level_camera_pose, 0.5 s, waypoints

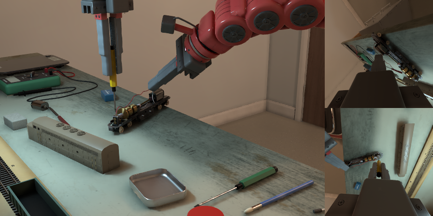R -94 164 714, 0 100 0, -77 0 -64, 10. L -23 231 835, -62 62 48, 1 61 -79, 0. Camera 1140, -1 32 95, 100 3 0
R476541429500600500423500436010 L494558459438562548501561421000

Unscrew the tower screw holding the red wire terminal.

R476541429501600500407500463001 L494558459438563547502561421000
